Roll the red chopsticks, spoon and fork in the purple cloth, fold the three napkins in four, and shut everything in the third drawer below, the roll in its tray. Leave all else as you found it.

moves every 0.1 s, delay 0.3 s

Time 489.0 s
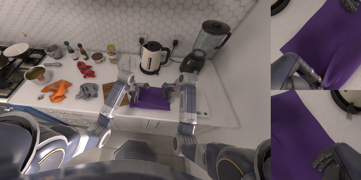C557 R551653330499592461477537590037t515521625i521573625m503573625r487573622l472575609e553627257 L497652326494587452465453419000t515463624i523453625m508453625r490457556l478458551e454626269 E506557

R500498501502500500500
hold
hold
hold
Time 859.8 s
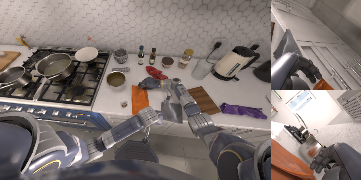C557 R511656354434573520426433498021t515529624i523565625m506565625r490540566l478539559e571615276 L521657297469586540407463508022t515472625i523435626m506434625r490460566l479461559e448629252 E506557

R515499499t500498500i500502500m500501500 L509498499t500502500i500499500m500499500
R515497499 L509497499
R515495499t500496500i500504500m500504500 L508495498t500504500i500497500m500497500
R516488498m500503500 L508488496i500497500m500497500
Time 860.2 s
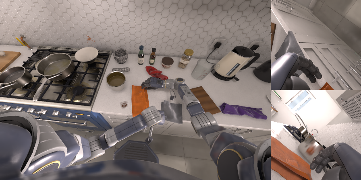C557 R517656355434572520426433498021t515529624i523565625m506566625r490540566l478539559e574614276 L524657297469586540407463508023t515472625i523434626m506434625r490460566l479461559e450629255 E506557

R516480497t500496500i500504500m500504500 L509481495t501503500i500497500m500497500
R516475496t500497500i500503500m500503500 L509476494t501503500i500497500m500497500
R515474496 L508474493
R511478497 L506478494t500501500
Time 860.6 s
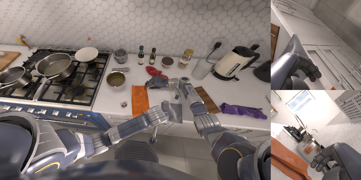C557 R524652354434572520426433498029t515525624i523569625m506569625r490540566l478539559e577613276 L529653296469586540407463508030t514476624i524431626m506431625r490460566l479461559e453628259 E506557

R507484497 L503485496
R503492498 L501493497
hold
hold
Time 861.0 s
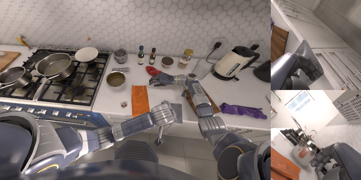C557 R530642353434573520426433498034t514523624i523571625m506572625r490540566l478539559e580614273 L532644294469586540407463508035t515478624i524428626m506428625r490460566l479461559e459627264 E506557

L499499500
R499499499
hold
L498500500
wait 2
